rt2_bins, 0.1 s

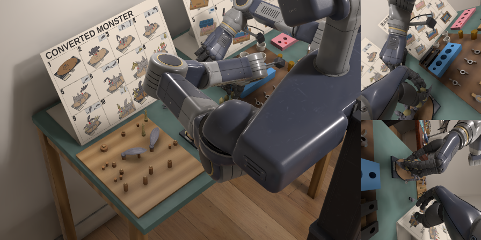R 580 -193 97, 44 44 -78, -61 79 10, 12, tips 15 33 124, 24 61 125, 6 60 125, -10 40 66, -21 40 59. L 439 -200 84, 0 -1 -100, -94 34 0, 7, tips 14 -35 124, 24 -57 126, 6 -58 125, -10 -41 62, -21 -40 56. Base. Camera -402 787 1345, 50 -46 -73, -66 -75 1

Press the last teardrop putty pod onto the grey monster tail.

0 128 128 128 128 128 128 223 128 128 128 128 128 128 128 128 128 128 128 128 128 128 128 128 127 127 129 129 127 255 128 128 128 128 128 128 128 128 128 128 128 128 128 128 128 128 128 128
